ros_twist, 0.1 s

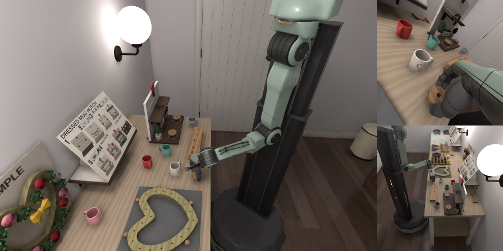R 325 -232 36, 0 0 -100, -57 -82 1, 53, tips 19 14 149, 31 84 151, 8 87 150, -13 50 73. Base. Camera 913 240 896, -61 -54 -58, -66 75 -1

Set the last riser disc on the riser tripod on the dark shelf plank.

twist: {linear: {x: -0.084, y: -0.145, z: 0.130}, angular: {x: 0.00, y: -0.03, z: -0.12}}
gripper: {position: 0.038}
thumb: {thumb_x: 0.000, thumb_y: 0.000, thumb_z: 0.000}
index: {index_x: 0.000, index_y: 0.000, index_z: 0.000}
middle: {middle_x: 0.000, middle_y: 0.000, middle_z: 0.000}
ring: {ring_x: 0.000, ring_y: 0.000, ring_z: 0.000}
cmd_vel: {linear: {x: 0.000, y: 0.000}, angular: {z: 0.00}}
